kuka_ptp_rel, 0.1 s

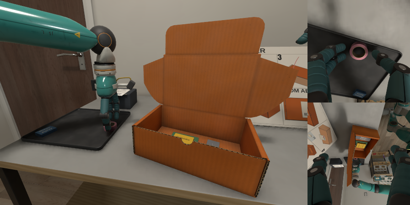R joints 92 84 -54 90 124 -87 -148, 506 -267 271, -1 50 -87, -100 -1 1, 126, tips 0 -75 146, 12 74 147, -12 74 147. L joints 87 57 -69 87 -98 82 -118, 554 220 34, 1 1 -100, -97 -24 -2, 55, tips 0 36 146, 12 -35 147, -12 -35 147. Torso joints 431. Base. Head 10 19. Camera 195 16 228, 93 16 -32, 17 -99 0

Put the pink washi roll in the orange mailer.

L: PTP_REL {A1 -0.40, A2 -0.17, A3 -0.14, A4 -0.25, A5 -0.30, A6 -0.44, A7 -0.14}
L: GRIP(55.2)
